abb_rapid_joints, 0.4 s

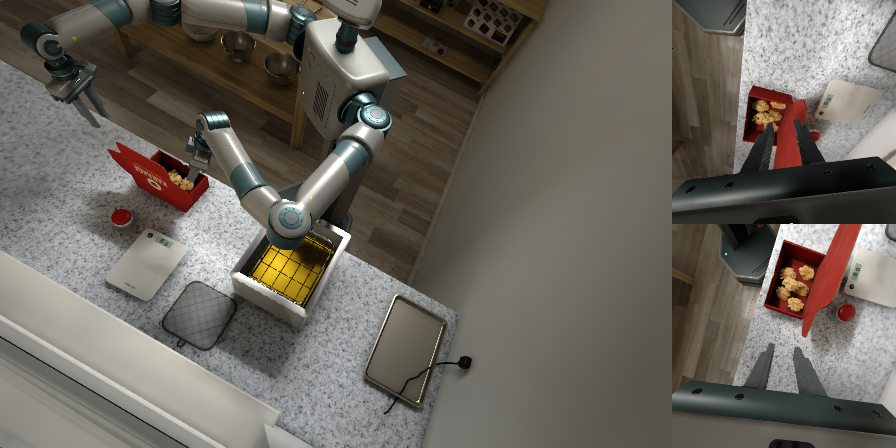R joints 100 20 -103 45 -70 92 -109, 780 -227 264, -10 10 -99, 73 69 -1, 35. L joints 90 32 -85 118 -105 82 -126, 589 54 241, 29 -20 -94, 54 84 -1, 37. Torso joints 852. Base. Camera 677 741 1214, -38 -30 -87, -85 49 20
T_ROB_R: MoveAbsJ [99.6,20.4,-102.9,45.5,-69.5,92.4,-109.2], vmax, fine, tool0;
T_ROB_R: g_MoveTo 35.4;
T_ROB_L: MoveAbsJ [89.7,31.8,-84.8,117.9,-104.5,81.9,-125.7], vmax, fine, tool0;
T_ROB_L: g_MoveTo 36.9;
Set_torso [851.6];
Set_base [0.0,0.0,0.0];

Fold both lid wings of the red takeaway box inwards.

T_ROB_R: MoveAbsJ [96.0,12.8,-102.0,34.2,-68.4,91.2,-103.0], vmax, fine, tool0;
T_ROB_L: MoveAbsJ [84.3,45.4,-82.1,116.5,-99.4,67.7,-164.6], vmax, fine, tool0;
T_ROB_L: g_MoveTo 33.8;
